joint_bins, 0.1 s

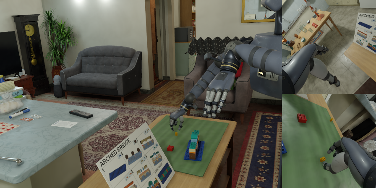R joints -42 65 0 92 43 -7 24, 350 -522 53, 8 0 -100, 100 -3 8, 17, tips 15 24 123, 16 68 125, 6 43 73, -10 40 65, -21 39 59. L joints 95 41 -81 118 61 -105 96, 533 161 445, 0 0 -100, -91 -42 0, 96, tips 15 12 123, 21 -106 124, 4 -106 125, -13 -107 122, -28 -104 102. Torso joints 779. Base. Camera 1082 935 792, -31 -90 -29, -94 35 -6

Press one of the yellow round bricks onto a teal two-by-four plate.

128 128 128 128 128 128 128 55 127 125 129 128 131 129 128 128 128 128 128 128 128 128 128 128 128 128 128 128 128 128 255 128 128 128 128 128 128 128 128 128 128 128 128 128 128 128 128 128 128 128
